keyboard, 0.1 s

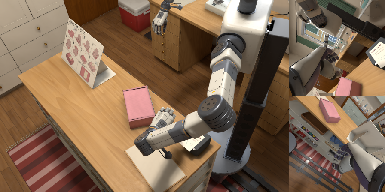R 41 1073 1439, 6 100 6, -66 8 -75, 20, tips 15 29 124, 21 64 125, 4 64 125, -13 65 122, -28 67 109. L 30 1017 699, 5 74 67, -67 52 -53, 40, tips 15 -20 124, 21 -74 125, 4 -74 125, -12 -75 122, -28 -77 109. Base. Camera 2092, -6 77 64, 100 7 0

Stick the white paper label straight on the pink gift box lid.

R> x1 L> d13 f2 s12 k3 e2 l3
